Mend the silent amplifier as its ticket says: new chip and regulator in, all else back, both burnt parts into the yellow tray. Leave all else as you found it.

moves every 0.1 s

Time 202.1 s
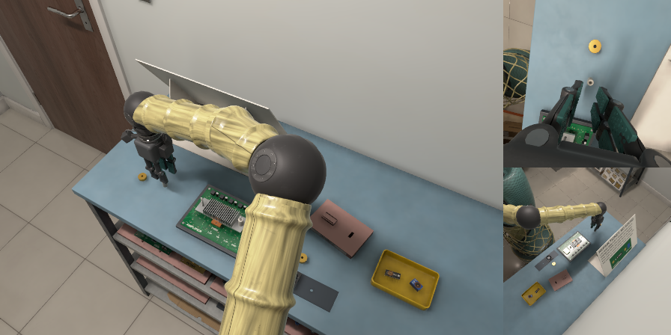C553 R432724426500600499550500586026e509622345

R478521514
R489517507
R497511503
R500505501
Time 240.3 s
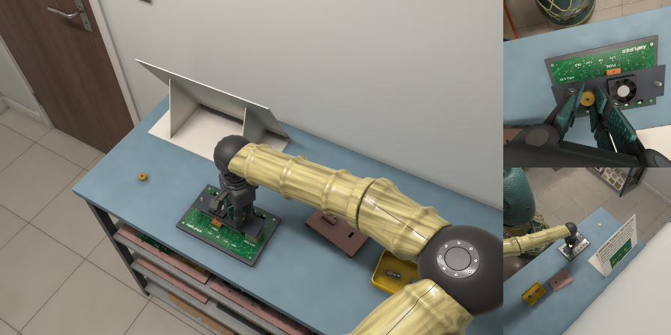C553 R485723390500600500447500585021e566627309

R499500500500554499500e487481498
R499500500500554499500
R499500500500554499500e485479497
R499501500501554499500
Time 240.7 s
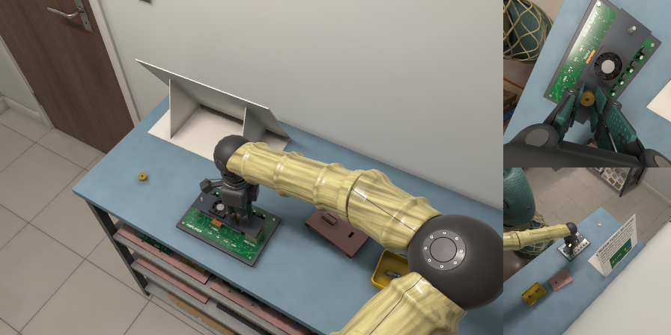C553 R485723390500600499536501593021e559619308

R499501500501554499500e481477497
R499501500500555499500
R499501500500557500500e475474497
R499501500500557499500
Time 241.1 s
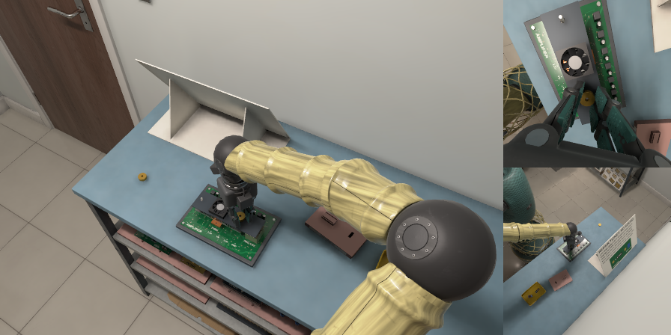C553 R485724390500600500594501535021e550608307

R499500500500557499500e469473497
R499500500500557499500
R499500500500557499500e463473496
R499500500500557499500
